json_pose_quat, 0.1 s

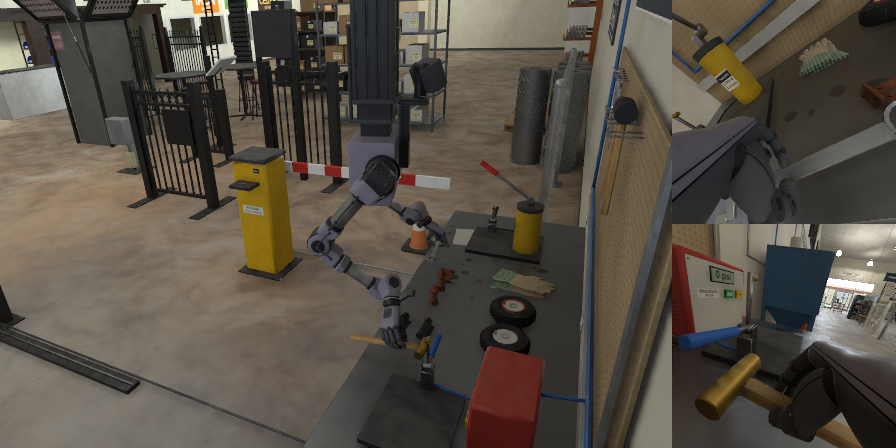R 146 -394 74, 41 -26 -87, -25 -95 17, 18, tips 15 27 124, 22 61 125, 5 60 125, -12 60 121, -31 60 109. L 240 433 46, 1 -1 -100, -100 -7 -1, 6, tips 15 -30 109, 22 -57 110, 5 -45 63, -12 -43 55, -28 -40 50. Base. Camera 267 -1780 1196, -22 88 -42, 97 22 -5
{"right": {"position": [0.146, -0.394, 0.074], "rotation": [0.114, 0.962, -0.102, 0.224], "gripper": 0.018, "thumb": [0.015, 0.027, 0.124], "index": [0.022, 0.061, 0.125], "middle": [0.005, 0.060, 0.125], "ring": [-0.012, 0.060, 0.121], "little": [-0.031, 0.060, 0.109]}, "left": {"position": [0.240, 0.433, 0.046], "rotation": [0.002, 0.733, -0.680, 0.006], "gripper": 0.006, "thumb": [0.015, -0.030, 0.109], "index": [0.022, -0.057, 0.110], "middle": [0.005, -0.045, 0.063], "ring": [-0.012, -0.043, 0.055], "little": [-0.028, -0.040, 0.050]}, "base": [0.000, 0.000, 0.000]}

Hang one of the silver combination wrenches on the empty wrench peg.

{"right": {"position": [0.136, -0.392, 0.104], "rotation": [0.124, 0.957, -0.110, 0.239], "gripper": 0.004, "thumb": [0.018, 0.057, 0.113], "index": [0.021, 0.046, 0.119], "middle": [0.005, 0.052, 0.121], "ring": [-0.012, 0.056, 0.120], "little": [-0.032, 0.060, 0.109]}, "left": {"position": [0.269, 0.422, 0.063], "rotation": [0.006, 0.747, -0.664, 0.035], "gripper": 0.000, "thumb": [0.018, -0.041, 0.104], "index": [0.022, -0.050, 0.107], "little": [-0.027, -0.040, 0.050]}}
